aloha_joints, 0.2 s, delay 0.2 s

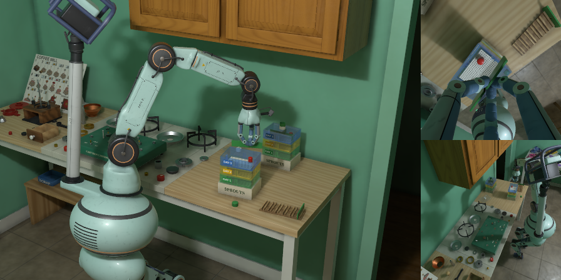R joints 51 13 95 9 64 108, 307 -360 235, 2 -2 -100, -95 -31 -2, 1, tips 0 -10 146, 5 4 145, -6 4 145. Torso joints 212. Base. Camera -1435 -1264 1116, 77 48 -41, 53 -85 0
[0.882, 0.221, 1.665, 0.157, 1.115, 1.886, 0.00, 0.000, -0.010, 0.146, 0.005, 0.004, 0.145, -0.006, 0.004, 0.145, 0.212, 0.000, 0.000, 0.000]

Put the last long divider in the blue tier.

[0.827, 0.213, 1.789, 0.165, 0.996, 2.097, 0.00, 0.000, 0.004, 0.138, -0.009, -0.007, 0.135, 0.006, -0.006, 0.137, 0.212, 0.000, 0.000, 0.000]
